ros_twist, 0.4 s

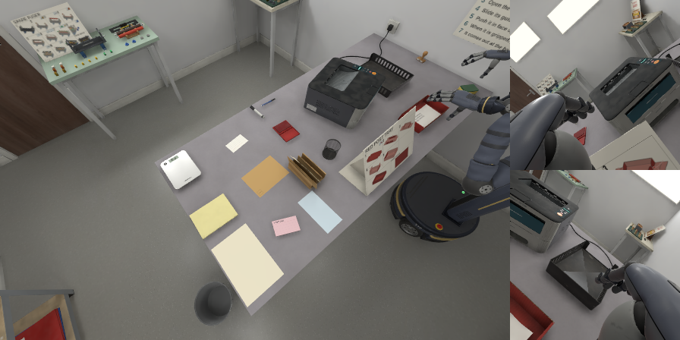R 469 -200 274, 24 14 -96, 96 14 26, 96, tips 15 -13 123, 21 105 125, 4 106 125, -13 106 122, -28 104 102. L 461 326 364, 38 -3 -92, -92 7 -38, 96, tips 15 13 123, 21 -106 124, 4 -106 125, -13 -107 122, -28 -104 102. Base. Camera 475 1381 1084, 38 -30 -87, -67 -74 -4

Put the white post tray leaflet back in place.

right_twist: {linear: {x: 0.000, y: 0.000, z: 0.000}, angular: {x: 0.00, y: 0.00, z: 0.00}}
right_gripper: {position: 0.096}
right_thumb: {thumb_x: 0.000, thumb_y: 0.000, thumb_z: 0.000}
right_index: {index_x: 0.000, index_y: 0.000, index_z: 0.000}
right_middle: {middle_x: 0.000, middle_y: 0.000, middle_z: 0.000}
right_ring: {ring_x: 0.000, ring_y: 0.000, ring_z: 0.000}
right_little: {little_x: 0.000, little_y: 0.000, little_z: 0.000}
left_twist: {linear: {x: -0.004, y: -0.009, z: 0.000}, angular: {x: 0.00, y: 0.00, z: 0.00}}
left_gripper: {position: 0.096}
left_thumb: {thumb_x: 0.000, thumb_y: 0.000, thumb_z: 0.000}
left_index: {index_x: 0.000, index_y: 0.000, index_z: 0.000}
left_middle: {middle_x: 0.000, middle_y: 0.000, middle_z: 0.000}
left_ring: {ring_x: 0.000, ring_y: 0.000, ring_z: 0.000}
left_little: {little_x: 0.000, little_y: 0.000, little_z: 0.000}
cmd_vel: {linear: {x: 0.000, y: 0.000}, angular: {z: 0.000}}
